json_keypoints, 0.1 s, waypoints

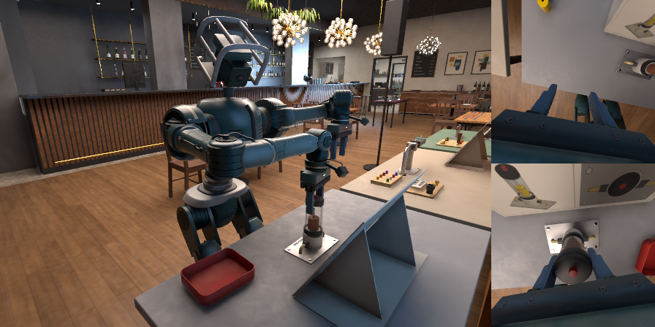R 416 -7 141, 1 0 -100, 12 -99 0, 55. L 343 270 239, 0 0 -100, -1 -100 0, 60. Base. Camera 812 -697 512, -68 68 -29, 71 70 -2
{"right": {"points": [414.9, -6.3, 261.3, 411.1, 30.3, 141.2, 420.0, -43.7, 141.5]}, "left": {"points": [343.5, 269.9, 359.5, 343.0, 229.6, 239.5, 343.8, 310.0, 239.4]}, "base": [0.0, 0.0, 0.000]}

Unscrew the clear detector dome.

{"right": {"points": [415.3, -6.0, 260.4, 398.1, 21.5, 140.2, 434.1, -33.8, 140.5]}, "left": {"points": [343.3, 269.1, 359.5, 343.4, 228.9, 239.5, 343.4, 309.3, 239.5]}, "base": [0.2, -0.3, -0.001]}
